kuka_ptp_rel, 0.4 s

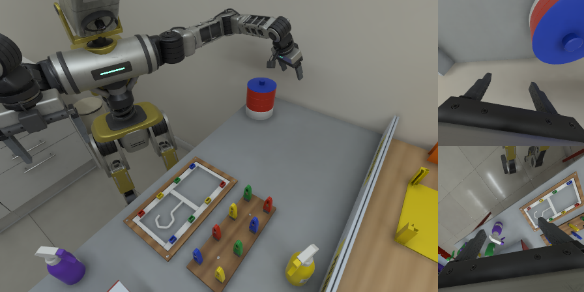R joints 131 49 -102 113 -58 97 -117, 356 -188 314, 0 0 -100, 0 100 0, 110. L joints 86 108 -76 108 64 -98 85, 261 633 217, 0 49 -87, -100 0 0, 80. Torso joints 437. Base. Camera 874 -64 675, -62 35 -70, 52 86 -3

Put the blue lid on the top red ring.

L: PTP_REL {A1 -0.61, A2 -3.69, A3 0.61, A4 -6.07, A5 -1.02, A6 0.92, A7 -2.30}
